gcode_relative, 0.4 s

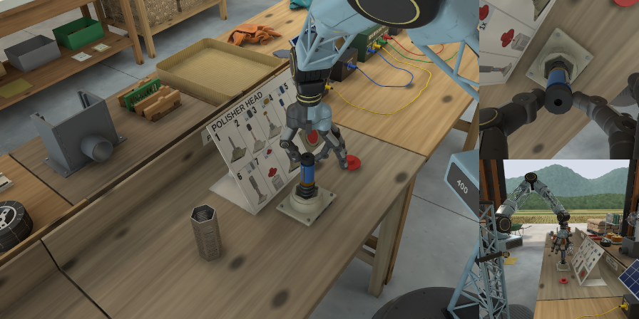R 422 -344 186, 0 0 -100, -95 31 0, 30, tips 0 -28 176, 30 95 177, 0 25 177, -30 94 176. Base. Camera 698 495 927, -8 -76 -64, -98 18 -9

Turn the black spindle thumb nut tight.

G91 G1 X0.3 Y0.1 Z0.2 A-0.1 B-0.1 C-0.1 S41.0
M100 (thumb) 0.0 -30.8 9.2
M100 (index) 0.0 2.1 -1.1
M100 (middle) 0.0 39.2 14.6
M100 (ring) 0.0 2.4 -1.2
